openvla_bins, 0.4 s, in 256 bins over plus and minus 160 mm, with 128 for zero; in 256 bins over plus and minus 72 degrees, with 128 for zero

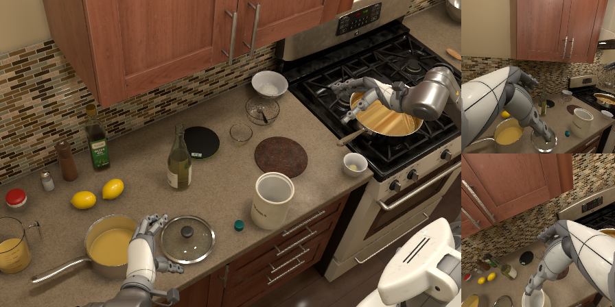R 301 -137 1392, -84 38 39, -2 -74 67, 104, tips 9 -10 133, 25 112 135, 7 113 135, -11 113 131. L -133 204 1150, 44 -2 90, 40 90 -18, 104, tips 9 10 133, 25 -112 135, 7 -113 135, -11 -113 131. Camera 1457, 8 -64 -77

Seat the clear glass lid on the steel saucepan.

128 128 128 128 128 128 255 128 128 128 128 128 128 128 128 128 128 128 128 128 128 128 128 128 128 213 128 128 128 123 128 128 126 166 115 127 164 122
